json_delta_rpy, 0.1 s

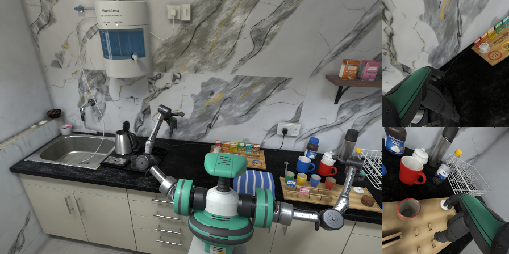R 416 -721 115, 3 -2 -100, 73 -69 3, 72, tips 15 3 125, 24 90 125, 7 90 125, -10 40 66, -22 39 59. L 490 365 308, 0 0 -100, -100 0 0, 96, tips 15 12 123, 21 -106 124, 4 -106 125, -13 -107 122, -28 -104 102. Base. Camera -796 -23 1010, 88 18 -45, 20 -98 -1

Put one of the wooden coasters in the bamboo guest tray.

{"right": {"position": {"x": -8.4, "y": -21.6, "z": -0.1}, "rotation": {"roll": 0.0, "pitch": 0.4, "yaw": -1.4}}}
